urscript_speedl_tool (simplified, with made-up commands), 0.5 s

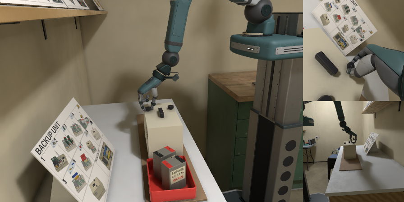R -35 402 1010, -1 100 2, -96 -1 -27, 9, tips 14 30 125, 16 64 126, 6 44 70. Camera 587, -2 35 94, 100 5 0

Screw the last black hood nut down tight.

speedl(in_tool([0.000, 0.000, 0.000, 0.00, 0.00, 0.00]), a=5)
rq_move(221)
set_thumb([-0.031, -0.030, 0.007])
set_index([0.019, 0.030, 0.008])
set_middle([0.000, 0.000, 0.000])
